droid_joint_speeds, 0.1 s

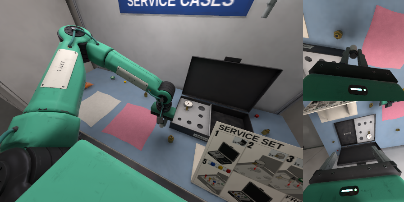R joints 134 19 -101 56 -56 115 -139, 614 -153 556, 0 0 -100, 0 100 0, 110. L joints 114 34 -120 126 -82 66 -94, 440 125 109, 1 0 -100, -1 100 0, 25. Torso joints 623. Base. Head 26 43. Camera 129 37 569, 66 32 -68, 43 -90 0

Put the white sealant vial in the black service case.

[0.00, 0.01, 0.00, 0.04, 0.00, -0.01, 0.02, 0.00, -0.09, -0.31, 0.12, -0.49, 0.17, 0.05, -0.18, 0.82, 0.007, 0.000, 0.000, 0.00, 0.00, 0.00]
